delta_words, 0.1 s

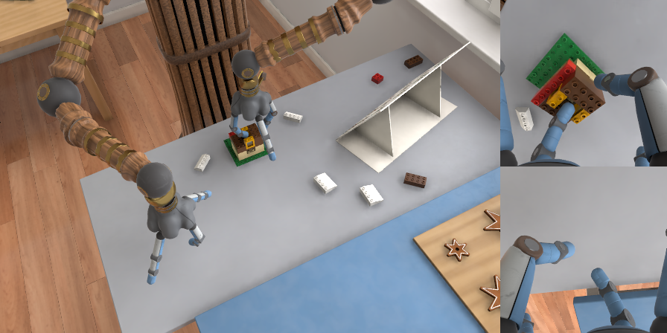R -292 1074 553, 0 100 0, 89 0 -46, 41, tips 0 -31 179, 144 0 159, 0 30 178, -146 0 158. L -90 1101 955, 0 100 0, 92 0 40, 47, tips 0 34 179, 142 0 161, 0 -33 178, -145 0 158. Base. Camera 1197, -8 81 59, 100 9 0

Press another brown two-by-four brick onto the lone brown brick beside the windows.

R right 0i502500498m500500500r500500500 L right 1 up 9 near 1 open 1t500499500i503500497m500500500r500500500 B500500500
